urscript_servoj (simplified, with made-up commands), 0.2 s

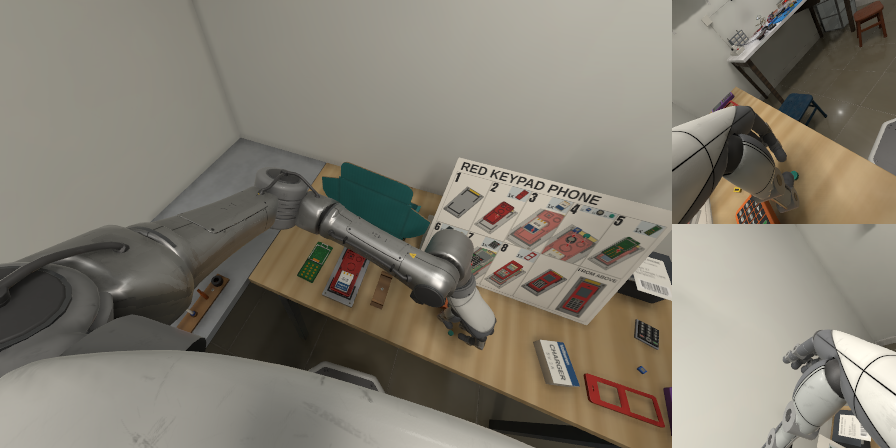R joints -55 94 85 140 -136 84 -21, 459 -491 1326, 97 3 -23, 2 -100 -3, 104, tips 9 -10 133, 25 112 135, 7 113 135, -11 113 131. L joints 61 11 -86 108 66 -52 -13, 333 -210 830, 1 0 -100, 50 87 0, 6, tips 17 -34 122, 19 -67 123, 7 -47 80, -11 -43 71. Torso joints 761. Base. Head 15 54. Camera 124 15 1450, 57 15 -81, 26 -97 0
right: servoj([-0.9639, 1.6369, 1.4808, 2.4348, -2.3659, 1.4627, -0.3635])
right: rq_move(0)
right: set_thumb([0.009, -0.010, 0.133])
right: set_index([0.025, 0.112, 0.135])
right: set_middle([0.007, 0.113, 0.135])
right: set_ring([-0.011, 0.113, 0.131])
left: servoj([1.0725, 0.1923, -1.5030, 1.8936, 1.1487, -0.9139, -0.2222])
left: rq_move(240)
left: set_thumb([0.017, -0.034, 0.122])
left: set_index([0.019, -0.067, 0.123])
left: set_middle([0.007, -0.047, 0.080])
left: set_ring([-0.011, -0.043, 0.071])
set_torso([0.761])
set_base([0.000, 0.000, 0.0000])
set_head([0.2618, 0.9424])

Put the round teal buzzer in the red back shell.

left: servoj([1.0543, 0.1859, -1.5192, 1.8702, 1.1348, -0.8977, -0.2386])
left: set_thumb([0.017, -0.035, 0.123])
left: set_middle([0.007, -0.047, 0.081])
set_base([0.000, 0.000, 0.0001])
set_head([0.2603, 0.9423])
